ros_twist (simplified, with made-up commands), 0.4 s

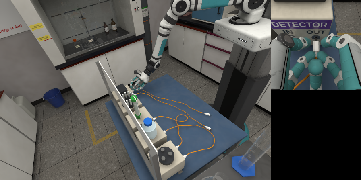R 756 -122 59, 78 20 -60, -32 -69 -65, 24, tips 0 -28 146, 27 -9 147, 5 10 148, 12 -17 93, -9 -1 147. Base. Camera 799 718 775, -4 -75 -66, -96 20 -18

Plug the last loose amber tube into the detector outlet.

twist: {linear: {x: 0.016, y: 0.004, z: 0.001}, angular: {x: 0.00, y: 0.00, z: 0.00}}
gripper: {position: 0.021}
thumb: {thumb_x: 0.000, thumb_y: 0.000, thumb_z: 0.000}
index: {index_x: 0.000, index_y: 0.000, index_z: 0.000}
middle: {middle_x: 0.000, middle_y: 0.000, middle_z: 0.000}
ring: {ring_x: 0.000, ring_y: 0.000, ring_z: 0.000}
little: {little_x: 0.000, little_y: 0.000, little_z: 0.000}
cmd_vel: {linear: {x: 0.000, y: 0.000}, angular: {z: 0.000}}
